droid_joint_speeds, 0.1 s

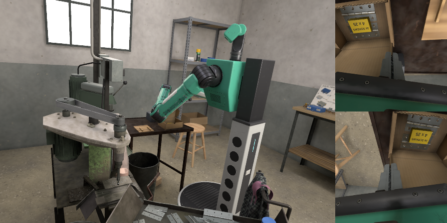R joints 49 22 -59 96 41 -94 45, 620 -83 346, 25 1 -97, -19 98 -3, 2. L joints 39 18 -42 94 32 -97 21, 635 102 344, 25 -8 -97, 37 93 2, 2. Torso joints 651. Base. Camera -765 1164 836, 75 -60 -27, -60 -79 9

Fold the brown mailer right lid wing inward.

[-0.37, -0.06, -0.12, 0.42, -1.04, 0.00, 1.26, 1.00, -0.53, -0.01, -0.01, 0.56, -0.95, 0.31, 1.15, 1.00, 0.000, 0.000, 0.000, 0.00]
